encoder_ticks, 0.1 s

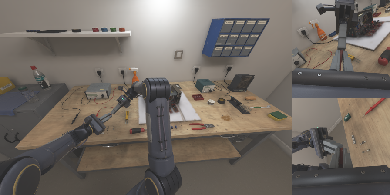R joints 13 27 -23 82 48 89 118, 494 -287 148, 18 84 -51, 39 -54 -74, 7. L joints -48 57 -26 88 113 57 22, 495 -256 140, 15 -97 -17, -90 -6 -43, 7. Torso joints 446. Camera 29 -68 615, 52 -61 -60, -76 -65 0
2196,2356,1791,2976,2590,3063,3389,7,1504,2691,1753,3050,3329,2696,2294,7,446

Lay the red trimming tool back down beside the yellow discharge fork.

2196,2357,1791,2975,2590,3064,3389,32,1504,2691,1754,3052,3332,2697,2291,0,446
